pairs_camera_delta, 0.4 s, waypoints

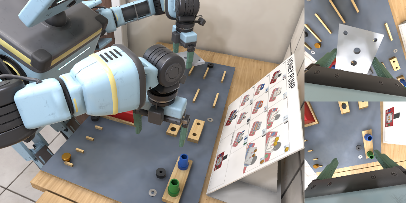R 20 87 647, -2 78 62, 93 24 -28, 110. L 119 -171 987, -1 78 62, 37 58 -73, 104. Base. Camera 626, 1 -78 -62

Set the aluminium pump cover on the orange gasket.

R: position x=-1 y=+1 z=+0 rotation rx=+0.0 ry=+0.0 rz=+0.1 | L: position x=-111 y=+6 z=-56 rotation rx=+0.5 ry=-20.8 rz=-16.1 grip=-6 | base forward=+0 left=+0 turn_left=+0.0
